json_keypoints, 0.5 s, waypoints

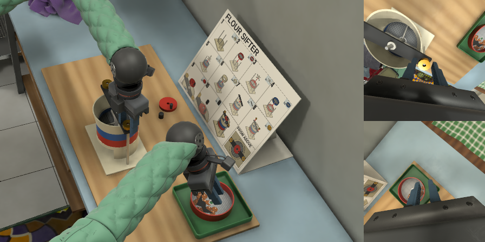R 958 -34 158, 46 -9 -88, -19 -98 0, 20. L 722 161 193, 0 0 -100, 66 -75 0, 38. Base. Camera 779 -906 1369, 5 68 -73, 100 0 7
{"right": {"points": [902.2, -23.2, 263.6, 961.7, -14.3, 157.9, 954.0, -53.9, 157.9]}, "left": {"points": [721.7, 161.6, 313.2, 740.9, 139.8, 193.2, 702.4, 183.1, 193.2]}, "base": [0.0, 0.0, 0.000]}

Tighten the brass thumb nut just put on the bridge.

{"right": {"points": [902.2, -23.2, 263.5, 961.8, -14.3, 157.8, 954.1, -53.8, 157.8]}, "left": {"points": [721.8, 162.4, 312.7, 749.8, 169.5, 192.7, 693.9, 154.3, 192.7]}}
